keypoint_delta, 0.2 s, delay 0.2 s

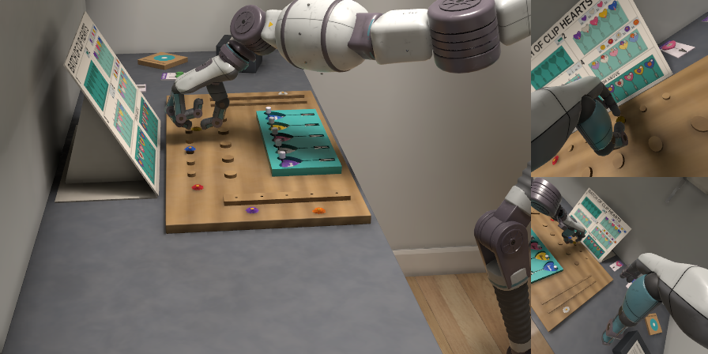R -13 413 2169, 0 100 0, -88 0 -47, 119, tips 21 -14 152, 30 130 154, 6 130 155. L -151 649 1758, -7 100 -1, 99 7 13, 7, tips 24 -37 134, 27 -74 136, 9 -55 82. Camera 696, 0 40 92, 100 0 0

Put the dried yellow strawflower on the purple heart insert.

R501500499499500501499500501 L586479429496499502510500500t501497498i501504498m500500500
